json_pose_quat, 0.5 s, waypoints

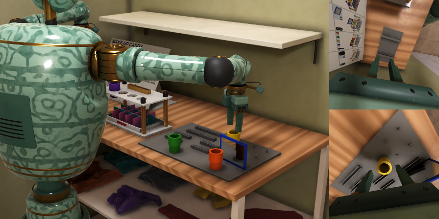R 403 -509 96, -1 1 -100, -74 -67 0, 64. L 589 287 227, -1 0 -100, -95 32 1, 27. Base. Camera -1055 -1008 685, 83 44 -33, 47 -88 -1
{"right": {"position": [0.403, -0.509, 0.096], "rotation": [0.002, -0.915, 0.404, 0.006], "gripper": 0.064}, "left": {"position": [0.589, 0.287, 0.227], "rotation": [0.004, 0.581, -0.814, -0.003], "gripper": 0.027}, "base": [0.000, 0.000, 0.000]}

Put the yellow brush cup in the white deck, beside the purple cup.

{"right": {"position": [0.402, -0.509, 0.055], "rotation": [-0.002, -0.915, 0.404, -0.004]}, "left": {"position": [0.589, 0.288, 0.227]}}
